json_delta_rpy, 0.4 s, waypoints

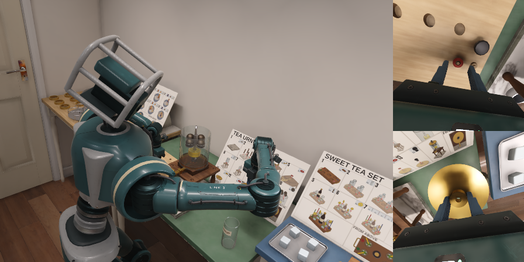R 517 -177 197, 0 0 -100, 10 -99 0, 39. L 316 330 62, 0 0 -100, 21 -98 0, 47. Base. Camera -192 -808 907, 49 74 -45, 85 -52 7

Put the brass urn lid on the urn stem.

{"right": {"position": {"x": -10.1, "y": 55.4, "z": 105.8}, "rotation": {"roll": 0.0, "pitch": 0.7, "yaw": -18.5}, "grip": 0.27}, "left": {"position": {"x": -0.1, "y": 0.3, "z": -0.3}}}
